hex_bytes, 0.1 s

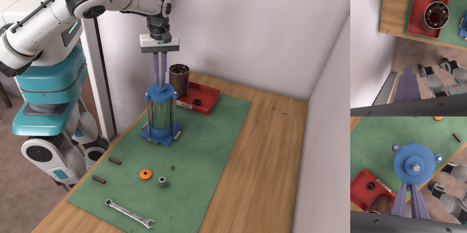R -43 513 814, 0 100 0, -99 0 -17, 12. L -104 435 1139, 0 100 0, -9 0 -100, 0. Base. Camera 737, 2 65 76, 100 -2 0

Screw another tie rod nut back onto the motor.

800800800800800800CBE800800800800800800FFF800800800
